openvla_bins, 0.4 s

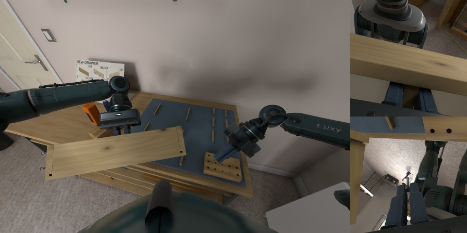R 154 144 418, -68 69 25, 73 65 19, 6. L -154 102 358, 16 96 -22, -98 14 -12, 14. Base. Head -5 42. Camera 551, 0 -74 -67

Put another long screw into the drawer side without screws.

115 114 114 117 91 168 0 128 128 128 128 128 128 1 128 128 128 128 128
